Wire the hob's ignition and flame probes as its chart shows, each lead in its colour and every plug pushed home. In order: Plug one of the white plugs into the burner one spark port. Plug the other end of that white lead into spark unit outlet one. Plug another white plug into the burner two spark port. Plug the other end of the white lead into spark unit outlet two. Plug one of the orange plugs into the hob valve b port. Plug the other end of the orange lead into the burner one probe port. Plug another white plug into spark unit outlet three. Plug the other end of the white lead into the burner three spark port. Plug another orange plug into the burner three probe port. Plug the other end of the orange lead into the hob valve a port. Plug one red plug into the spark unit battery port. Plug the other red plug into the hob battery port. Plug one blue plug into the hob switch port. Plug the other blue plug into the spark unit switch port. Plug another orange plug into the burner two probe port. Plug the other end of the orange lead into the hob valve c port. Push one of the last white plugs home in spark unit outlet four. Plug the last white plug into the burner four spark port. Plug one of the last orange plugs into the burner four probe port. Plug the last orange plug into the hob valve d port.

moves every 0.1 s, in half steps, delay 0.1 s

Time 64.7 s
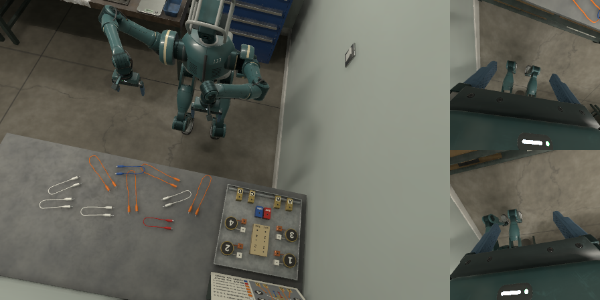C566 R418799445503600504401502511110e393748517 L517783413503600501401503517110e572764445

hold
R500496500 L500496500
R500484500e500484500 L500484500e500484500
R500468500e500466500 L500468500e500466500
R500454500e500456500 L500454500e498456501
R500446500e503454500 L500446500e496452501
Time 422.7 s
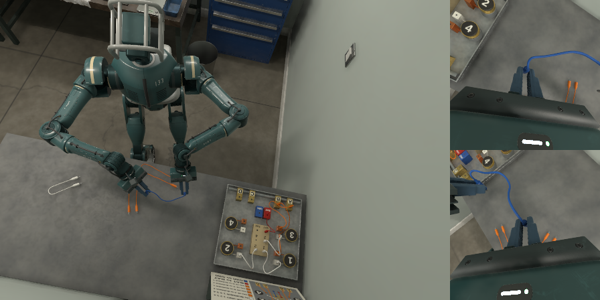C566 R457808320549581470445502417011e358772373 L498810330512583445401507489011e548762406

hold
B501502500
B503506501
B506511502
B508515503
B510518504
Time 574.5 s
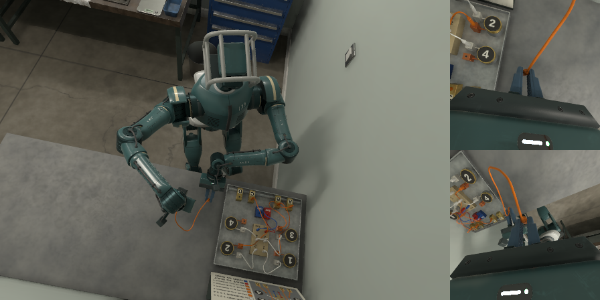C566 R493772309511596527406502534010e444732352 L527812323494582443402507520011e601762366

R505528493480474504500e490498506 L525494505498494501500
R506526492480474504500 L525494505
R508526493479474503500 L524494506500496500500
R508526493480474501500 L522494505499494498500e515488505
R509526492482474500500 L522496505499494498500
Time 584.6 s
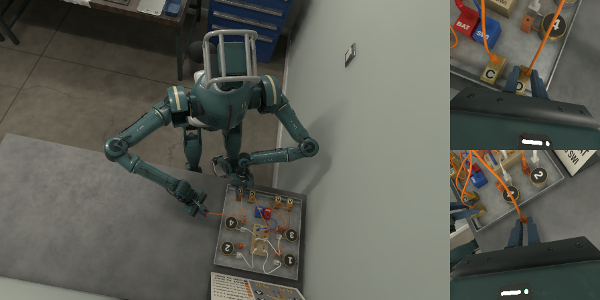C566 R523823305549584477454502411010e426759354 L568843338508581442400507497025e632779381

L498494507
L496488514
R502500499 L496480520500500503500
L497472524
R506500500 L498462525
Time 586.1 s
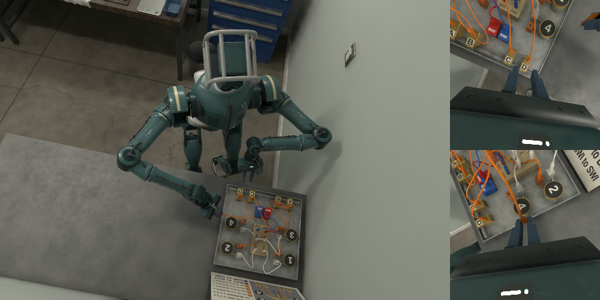C566 R541825304550584481461503408010e439759345 L571810349506591458400505497026e639761385

R557506496499494498500 L511450501510500502500
R557506496499496498500 L510454502508500501500
R558508497500496500500 L508458501508500501500
R557512499500496500500 L506468498506500500500
R557514499 L504478499504500499500
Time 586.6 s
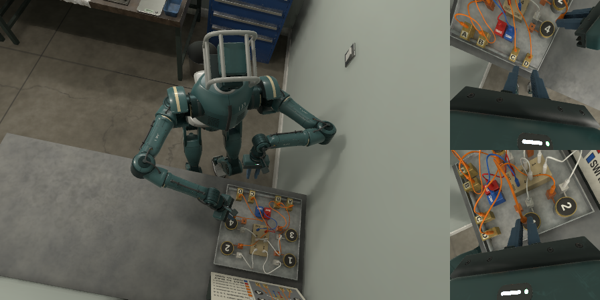C566 R557827304551584484466503406010e453759339 L574797349505594466400504498026e640754388

R552522500e551508488 L503488500
R547532502
R538540501
R530546501
R520544501
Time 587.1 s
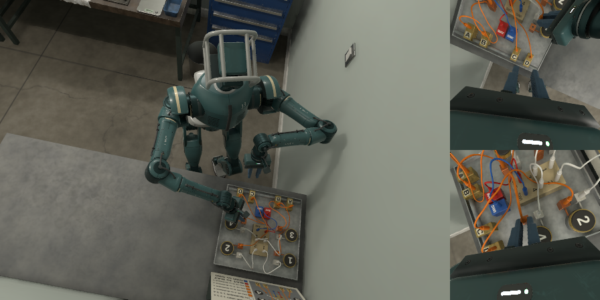C566 R570836304551584484466503406010e467764336 L575795349505594467400505498026e640752389

R510540499
R504532499e510512499
R500522500
R500510500
hold
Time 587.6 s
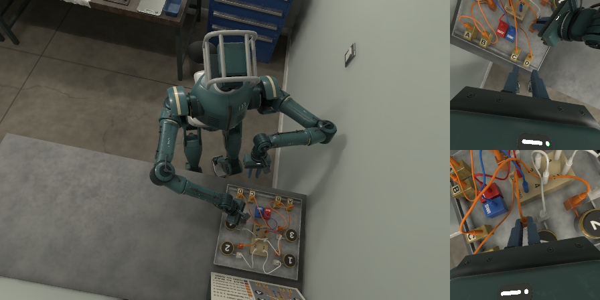C566 R572844304552584484466503406010e472769335 L574795349505594467400505498026e640752389

hold
R500502503
R500504503
hold
hold
hold
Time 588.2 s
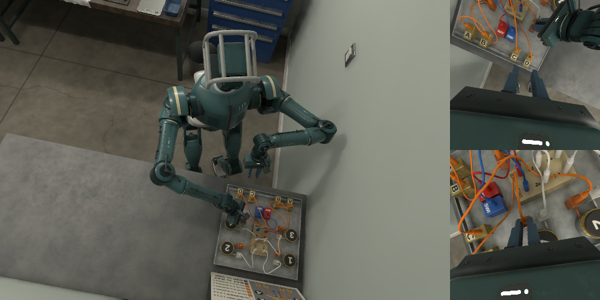C566 R572845304552584484466503406010e472769335 L574795349505594467400505498026e640752389

R500504500
R500508500
R500512500
R500514500
R500516500
R500516500
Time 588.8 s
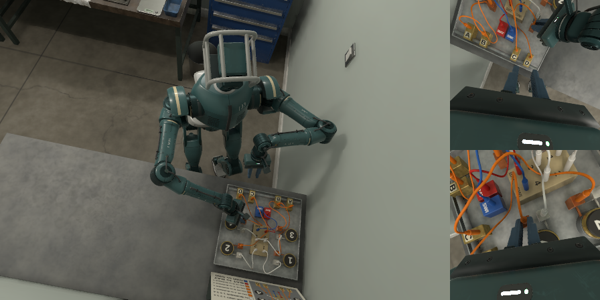C566 R572847304552584483466502406010e472770335 L574795349505594467400505498026e640752389

R500516500
R500518500
R500518500
R500516500
R500516500
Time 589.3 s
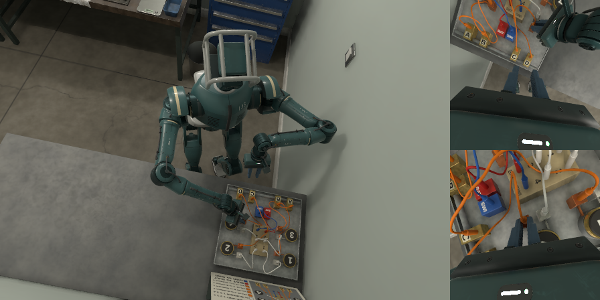C566 R572848304552584483466502406010e472771335 L574795349505594467400505498026e640752389

R500520500
hold
R500522500
hold
R500524500
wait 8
R498514501
R500506503
R500504503
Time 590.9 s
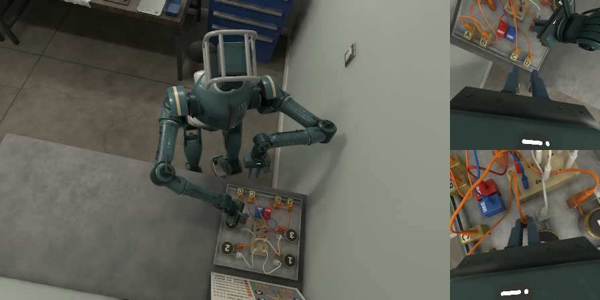C566 R572848304552583483466502406010e472772335 L574795349505594467400505498026e640752389

hold
hold
hold
R498502501
R498500501
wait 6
R498498501
hold
hold
hold
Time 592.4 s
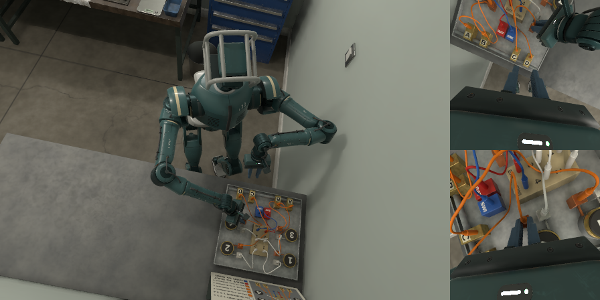C566 R572848304552584484466502406010e472772335 L575795349505594467400505498026e640752389

hold
hold
hold
R498496501
hold
hold
hold
hold
hold
R498498501500500500514
R498498501500500500512
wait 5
R502500499
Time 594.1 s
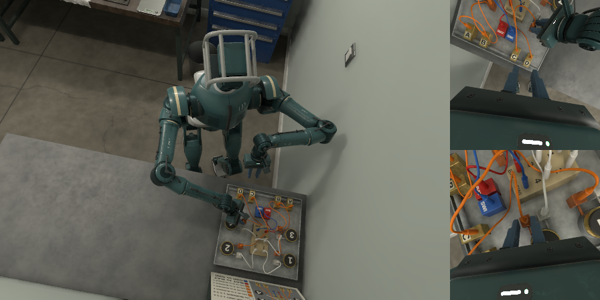C566 R572848304552584484466502406022e472771335 L574795349505594467400505498026e640752389

hold
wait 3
R497494503
R491484505
R484474506
R480468507
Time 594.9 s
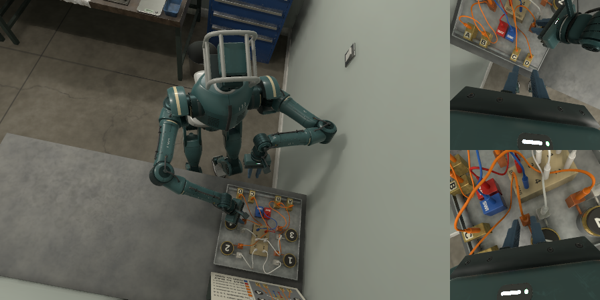C566 R571846305552584484466503406022e471770335 L574795349505594467400505498026e640752389

R474462509
R469456510500498500504
R465452509e460466508
R464454510501500502500
R462456509503498503500
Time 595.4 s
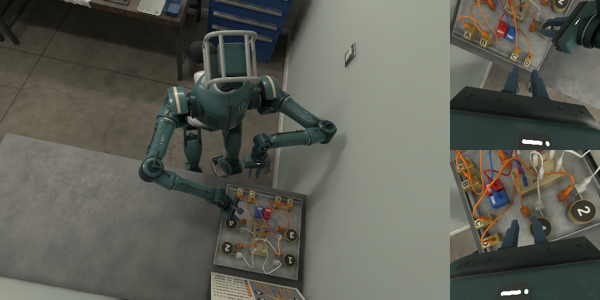C566 R563834307552584484466502406026e461763337 L574795349505594467400505498026e640753389

R461458507503496503504
R458458507501496504500
R460458506502498506503
R461458504502498506500
R460460503502496509503e471476515
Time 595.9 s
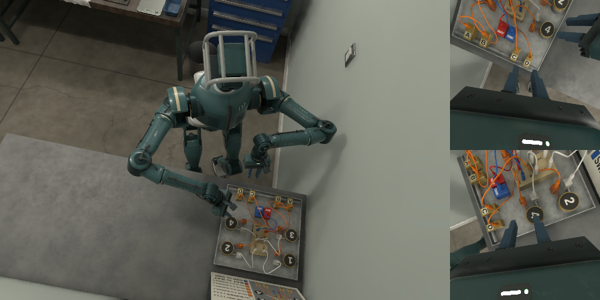C566 R552822309549586486468503405033e450757340 L574795349505594467400505498026e640753389

R457460500502496509500
R459460498503496510500
R463464497503496510500
R469470498504496507503
R476480497502496506500
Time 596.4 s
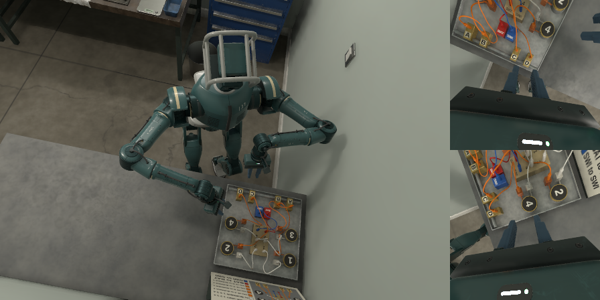C566 R540812309541591491472503404039e442752345 L575795349505594467400505498026e640752389

R485486497501498504500
R492492499
hold
hold
hold
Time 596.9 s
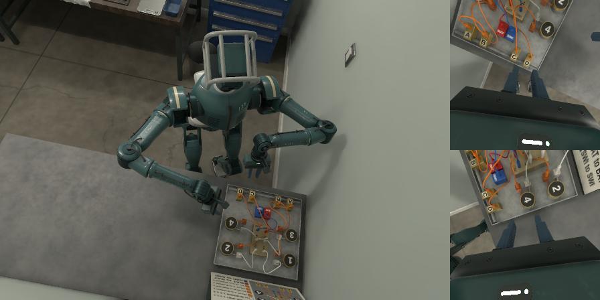C566 R537809309540591492473503404039e441751345 L574795349505594467400505498026e640752389

hold
hold
hold
hold
hold
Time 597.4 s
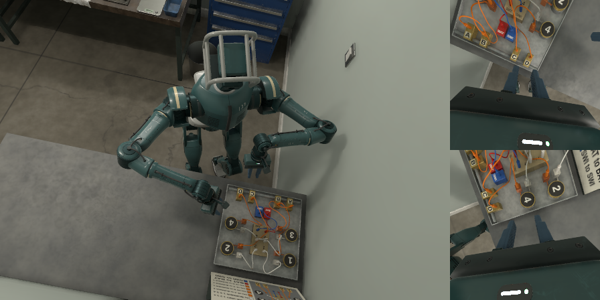C566 R537810309540591492473503404039e441751345 L574795349505594467400505498026e640752389

hold
hold
hold
hold
hold
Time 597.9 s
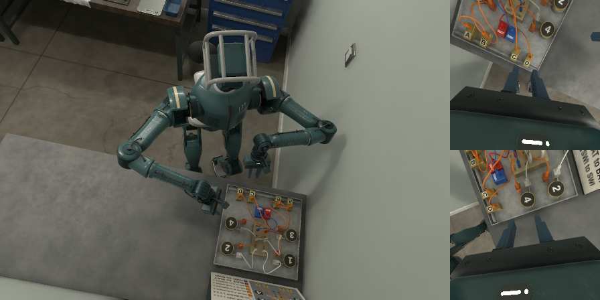C566 R537810309540591492473503404039e441751345 L574795349505594467400505498026e640752389

done
